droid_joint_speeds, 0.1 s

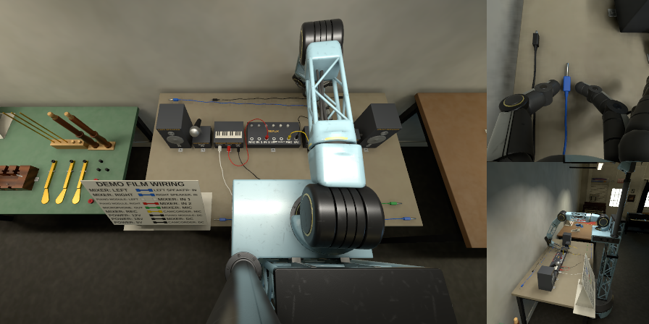R joints 2 84 -9 69 128 -41 45, 785 -274 34, -6 -64 -77, -100 7 2, 25, tips 0 -26 176, 30 125 157, 0 23 178, -30 125 157. Torso joints 788. Base. Head 0 69. Camera -4 203 1113, 36 0 -93, 0 -100 0

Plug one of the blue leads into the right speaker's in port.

[0.01, 0.08, -0.02, -0.07, 0.03, 0.02, -0.02, 0.84, 0.000, 0.000, 0.000, 0.000, 0.000, 0.000, 0.000, 0.000, 0.000, 0.000, 0.000, 0.000, 0.004, 0.000, 0.000, 0.00, 0.00, 0.00]
